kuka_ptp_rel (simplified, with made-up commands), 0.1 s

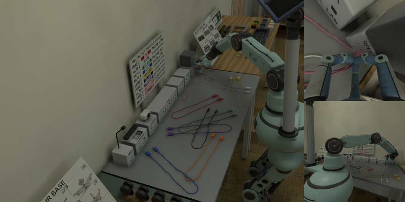R joints 47 71 50 52 37 -19, 598 -503 845, 61 -3 -79, 34 -89 29, 0, tips 0 -8 134, 6 4 130, -7 7 135. Torso joints 303. Base. Camera -65 1486 1977, 40 -73 -55, -90 -42 -9

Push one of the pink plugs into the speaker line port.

GRIP(0.0)
SET_thumb({thumb_x 0.0, thumb_y -2.0, thumb_z 0.6})
SET_index({index_x 1.6, index_y 1.0, index_z 0.7})
SET_middle({middle_x -2.4, middle_y 1.0, middle_z 1.1})
